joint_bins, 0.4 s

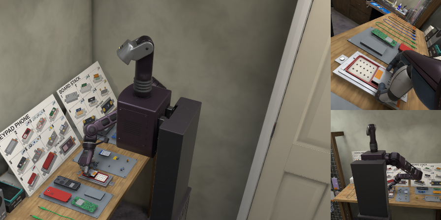R joints 31 44 -70 100 85 -55 -48, 301 -74 877, -26 0 -97, -1 100 0, 20, tips 14 16 91, 14 60 92, 5 37 57, -8 35 51, -18 33 47. Torso joints 829. Base. Camera -373 1086 2077, 25 -81 -53, -93 -34 9

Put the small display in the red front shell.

128 123 129 116 140 123 117 14 128 128 128 128 128 128 128 128 128 128 128 128 128 128 128 128 128 128 128
